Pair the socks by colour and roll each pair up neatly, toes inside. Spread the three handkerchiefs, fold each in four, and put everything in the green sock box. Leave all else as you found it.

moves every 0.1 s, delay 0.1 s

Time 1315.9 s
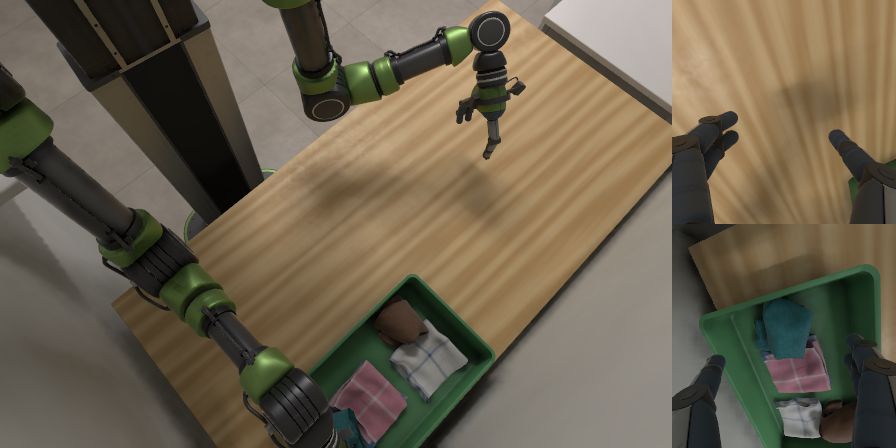C571 R501709221506599489447513584126t500425645i512574647m488574647e425676297 L586711381505598483531483406100t500559645i512442646m488442646e496683391

R493486536497505499500
R494491540498504499500
R494493543499504499500
R494495545500504500500
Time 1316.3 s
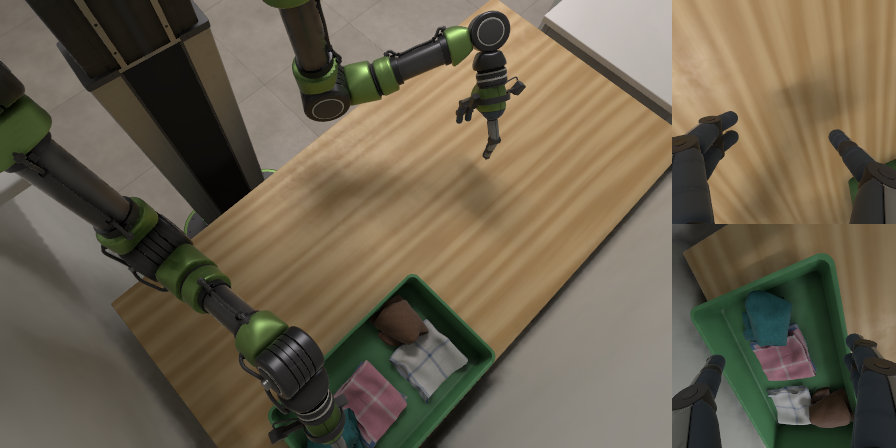C571 R499705232507599486452516586126t500425645i512574647m488574647e421679303 L586711381505598483531483406100t500559645i512442646m488442646e496683391

R494495547500505500500
R494496548499505500500
R495497548499505499500
R494498548499504499500
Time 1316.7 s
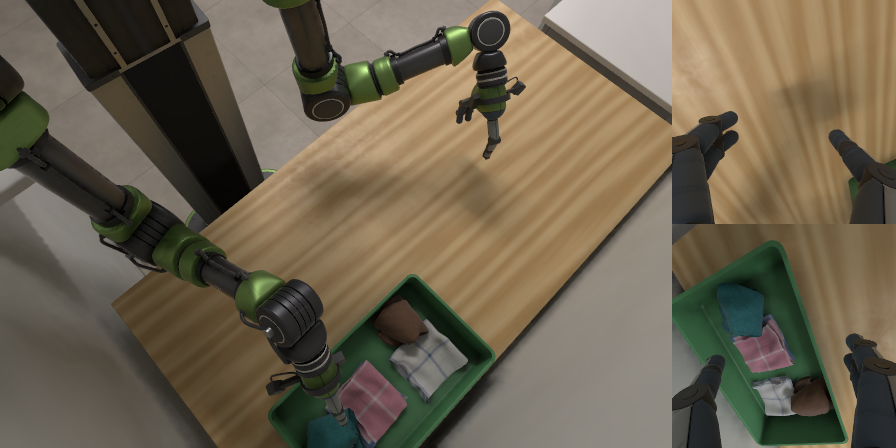C571 R498703250507599484457517589126t500425645i512574647m488574647e415682312 L586711381505598483531483406100t500559645i512442646m488442646e496683391

R494499548500504500500
R493499547500504500500
R493500546500504500500
R493500545500503500500
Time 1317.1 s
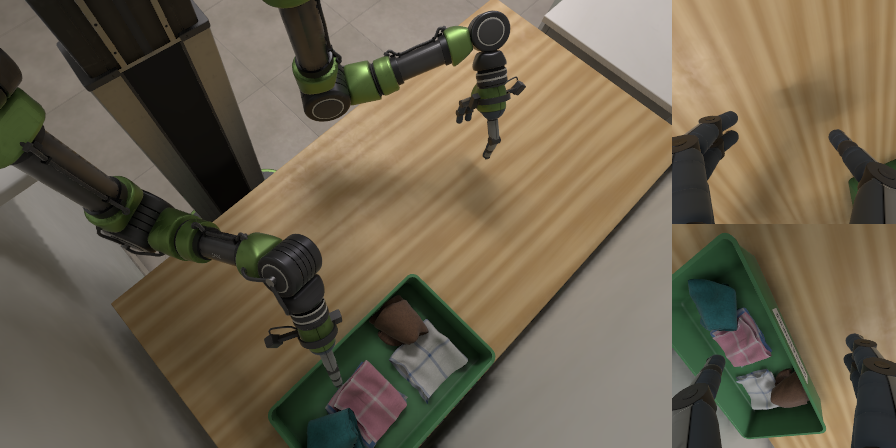C571 R496703266507598483462518591126t500425645i512574647m488574647e410683317 L586711381505598483531483406100t500559645i512442646m488442646e496683391

R492501545500503500500
R492501545501503500500
R491502545501503500500
R492502545501503500500
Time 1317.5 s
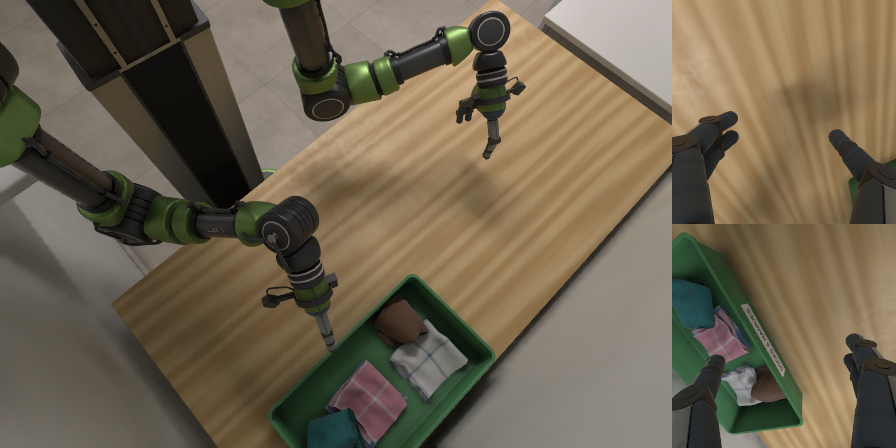C571 R494703279506598483465518592126t500425645i512574647m488574647e406684320 L586711381505598483531483406100t500559645i512442646m488442646e496683391

R491504545500503500500
R492504543
R492504540500502500500
R493503533501502500500
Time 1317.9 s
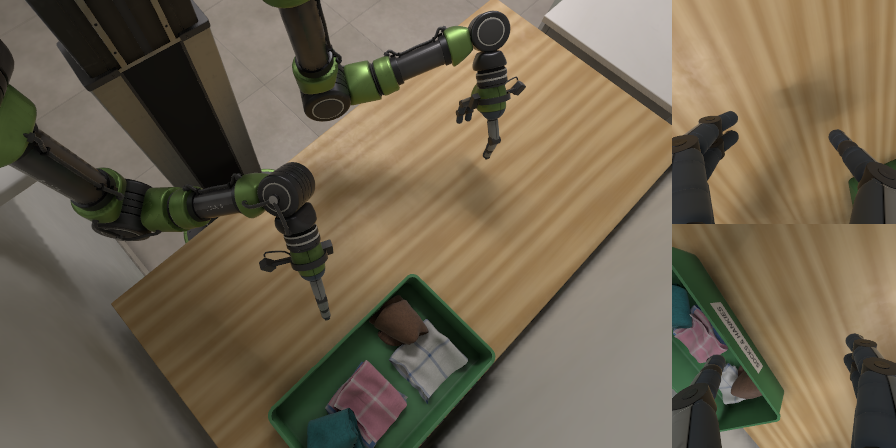C571 R492705296506598482468519593126t500425645i512574647m488574647e402684322 L586711381505598483531483406100t500559645i512442646m488442646e496683391

R494502526
R496502516
hold
hold
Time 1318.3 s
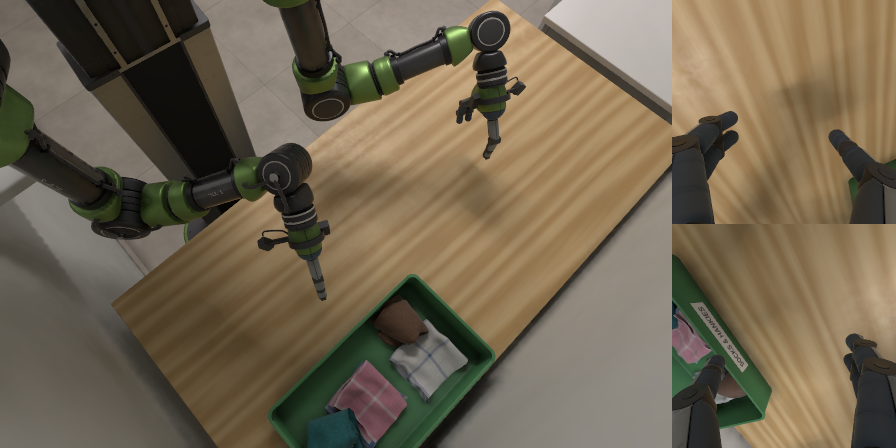C571 R491706303506598483469518593126t500425645i512574647m488574647e401684322 L586711381505598483531483406100t500559645i512442646m488442646e496683391

R499499500
hold
hold
hold
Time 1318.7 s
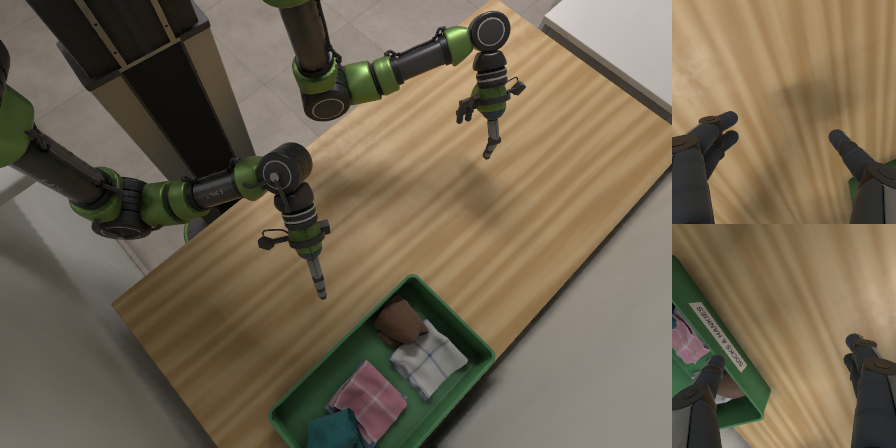C571 R491706303506598483469518593126t500425645i512574647m488574647e402684322 L586711381505598483531483406100t500559645i512442646m488442646e496683391

hold
hold
hold
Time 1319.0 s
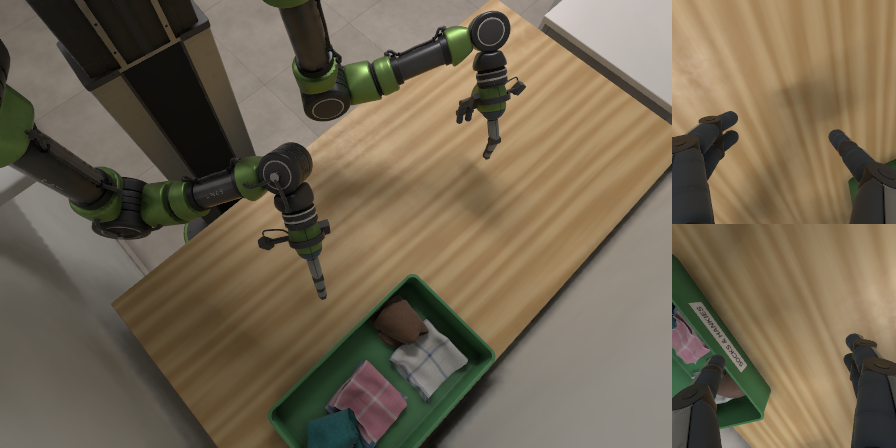C571 R491706303506598483469518593126t500425645i512574647m488574647e402684322 L586711381505598483531483406100t500559645i512442646m488442646e496683391

hold
hold
hold
hold
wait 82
done
